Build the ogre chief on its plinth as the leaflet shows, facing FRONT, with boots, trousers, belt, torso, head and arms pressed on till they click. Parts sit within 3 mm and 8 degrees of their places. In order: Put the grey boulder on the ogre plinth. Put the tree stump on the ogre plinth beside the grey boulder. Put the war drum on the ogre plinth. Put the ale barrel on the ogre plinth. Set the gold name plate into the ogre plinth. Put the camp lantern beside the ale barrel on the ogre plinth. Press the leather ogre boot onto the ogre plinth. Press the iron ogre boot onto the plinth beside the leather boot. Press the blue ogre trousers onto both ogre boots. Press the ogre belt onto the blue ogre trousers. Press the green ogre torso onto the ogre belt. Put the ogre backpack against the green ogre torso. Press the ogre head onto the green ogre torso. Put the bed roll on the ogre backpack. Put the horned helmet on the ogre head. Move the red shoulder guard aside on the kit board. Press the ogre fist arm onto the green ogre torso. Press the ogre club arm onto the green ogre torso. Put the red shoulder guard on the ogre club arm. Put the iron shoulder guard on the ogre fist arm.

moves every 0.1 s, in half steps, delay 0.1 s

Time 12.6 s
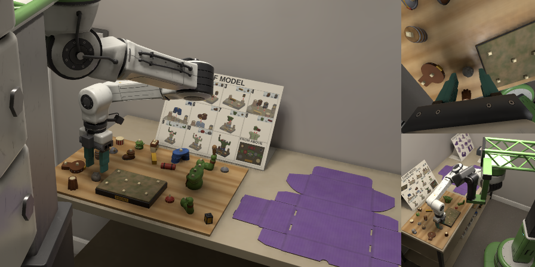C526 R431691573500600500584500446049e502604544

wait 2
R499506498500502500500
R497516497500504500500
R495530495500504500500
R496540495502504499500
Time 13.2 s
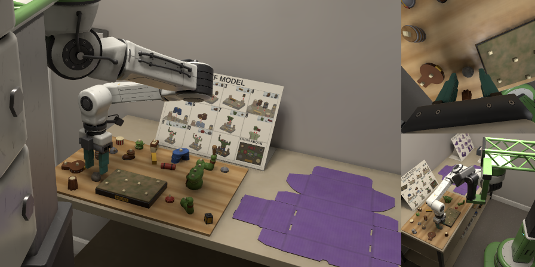C526 R430693573500600500583500445049e502605544

R499534496
R500522500
hold
R499504498
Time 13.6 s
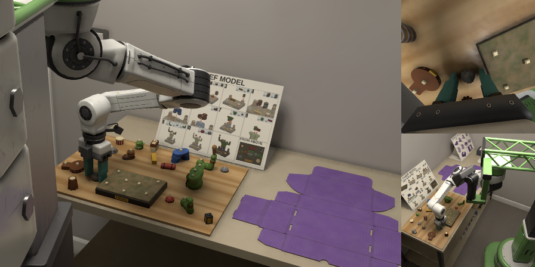C526 R430700572500600500582500443049e500609543

hold
hold
R500498500500500500496
hold
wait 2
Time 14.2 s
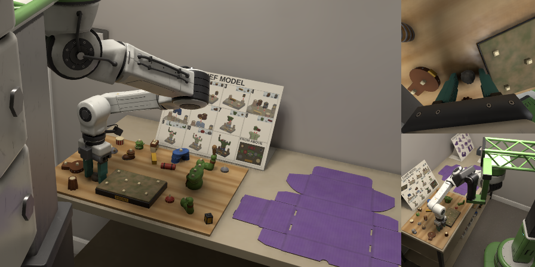C526 R430701572500600500582500443049e500610543

hold
R500500500500500500496
hold
R500500500500500500496
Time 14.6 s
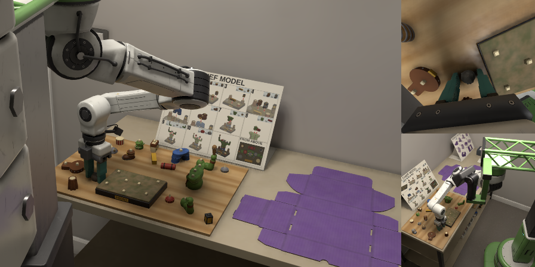C526 R430701572500600500582500443041e500610543

hold
R500500500500500500496
hold
R500498500500500500496
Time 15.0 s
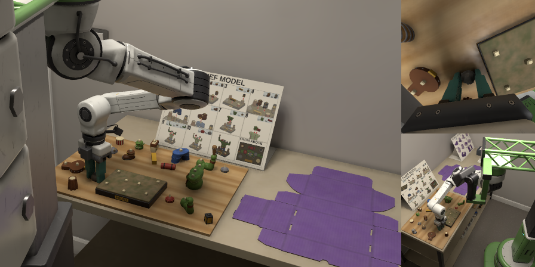C526 R430701572500600500582500443033e500610543

hold
R500500500500500500496
hold
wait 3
Re500518485
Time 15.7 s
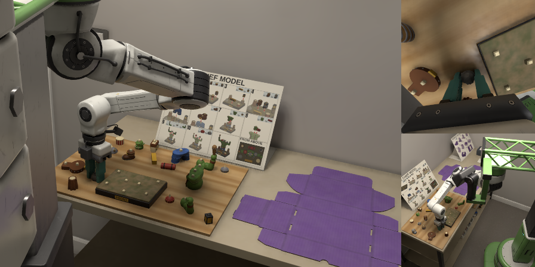C526 R430701572500600500582500443031e500610543

Re502542464
Re498560449
Re492566444
Re487566446
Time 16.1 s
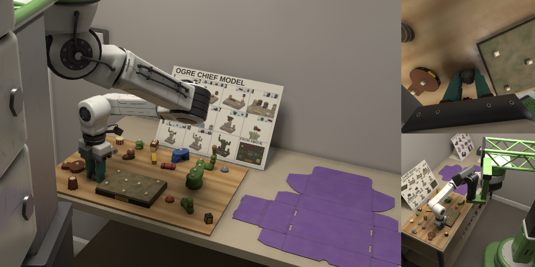C526 R430701572500600500582500443031e500617536

Re482564445
Re476562446
Re471558448
Re467556449
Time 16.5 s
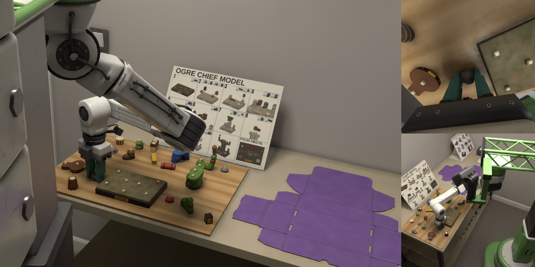C526 R430701572500600500582500443031e497631524

Re464554452
Re472538468
hold
hold
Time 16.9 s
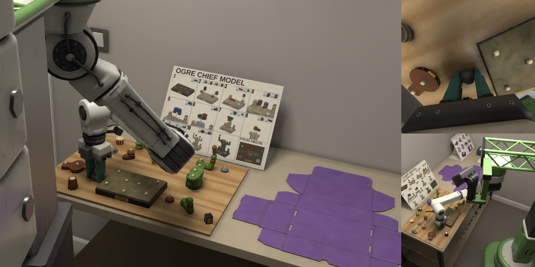C526 R430701572500600500582500443031e490641515

hold
R500488500
R499478498500498500500
R501466498500482500500
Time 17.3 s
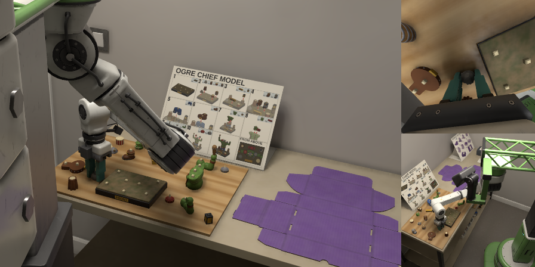C526 R430699572500600500583500443031e490641515

R503460497500466500500
R505464495498452501500e525468522
R504472493498442501500e525464522
R506478490500438500500e529460523
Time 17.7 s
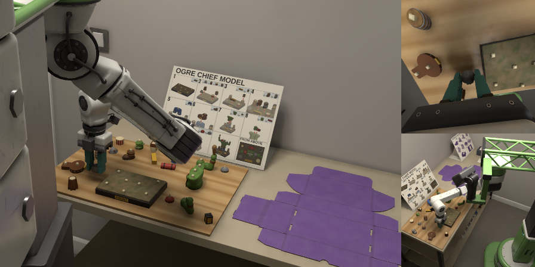C526 R430692571500600500595500468031e494636519

R507482490500436500500e529460521
R507486490500436500500
R507488490500436500500
R507490490498436501500
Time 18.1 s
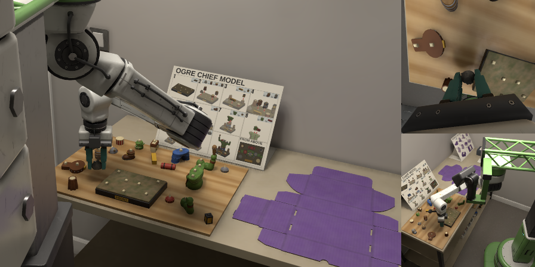C526 R432688569501600500599499516031e500628523

R507490490498436501500
R507490490500436500500e520462513
R509492487501436502500e517464510
R509494487498436501500e518462514
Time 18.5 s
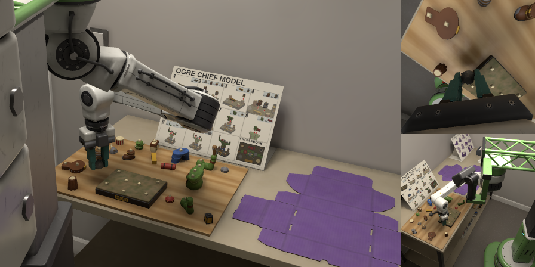C526 R433686567500600500580500560031e505619528

R509496487498436501500
R507494490500436500500
R507494488500436500500
R507496488500434500500
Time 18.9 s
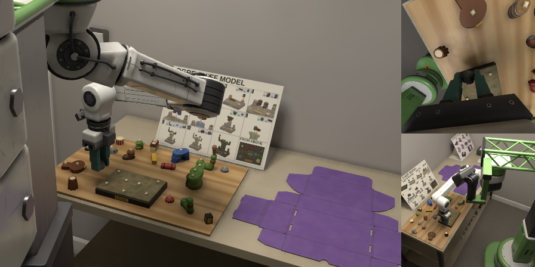C526 R435685564500600500544500590031e508610531

R509498489499434502500e508464512
R509498489498436501500e511466509
R509496487500436500500e508464512
R509496487500436500500e504462515
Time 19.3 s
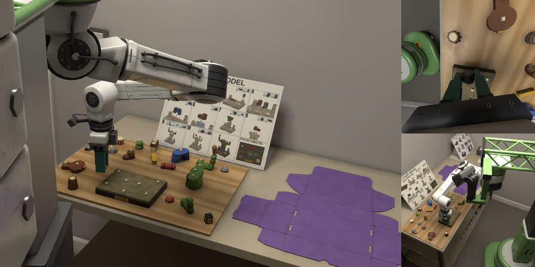C526 R437685562500600500497500600031e510602534

R509498487498436501500e504462515
R509500487498436501500e501464516
R509500487500436500500e499464517
R509500489500436500500e499464517
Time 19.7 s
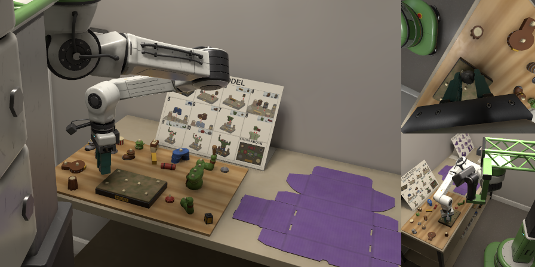C526 R439685559500600499451501587031e511594538

R507502488498434501500e499466517
R507504490498436501500
R507508490500440500500
R506516492500454500500
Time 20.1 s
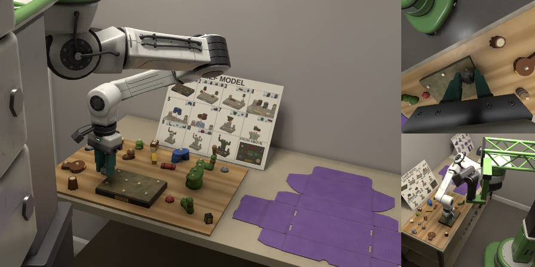C526 R440685557500600499419501559031e510586541

R503522495500470500500
R501520498500486500500
R500514500
hold
